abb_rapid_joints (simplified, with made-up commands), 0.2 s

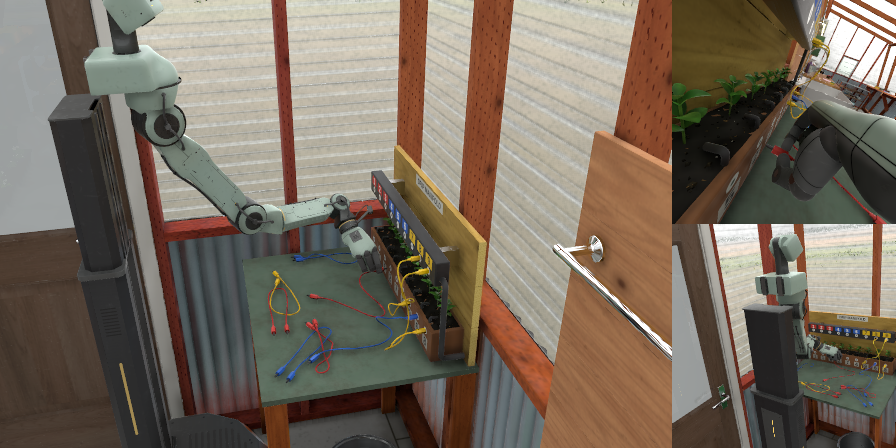R joints -23 28 58 -53 -89 119, 692 50 66, 33 -21 -92, 2 -97 23, 0, tips 23 42 129, 25 67 131, 8 54 76, -13 51 67. Torso joints 785. Base. Camera 235 -1622 1121, 17 88 -45, 98 -20 -2
MoveAbsJ [-22.8,27.7,57.8,-53.3,-89.4,118.6], v10, fine, tool0;
g_MoveTo 0.0;
Set_thumb [23.0,42.0,128.6];
Set_index [24.6,66.9,130.9];
Set_middle [8.3,53.9,75.6];
Set_ring [-13.5,51.4,67.0];
Set_torso [785.1];
Set_base [0.0,0.0,0.0];

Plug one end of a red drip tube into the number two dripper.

MoveAbsJ [-22.7,27.8,57.7,-53.3,-89.4,118.5], v10, fine, tool0;
Set_thumb [25.8,64.6,115.1];
Set_index [29.6,45.1,115.6];
Set_middle [8.3,54.0,75.5];
Set_ring [-13.4,50.6,67.5];
Set_base [0.1,0.0,0.0];
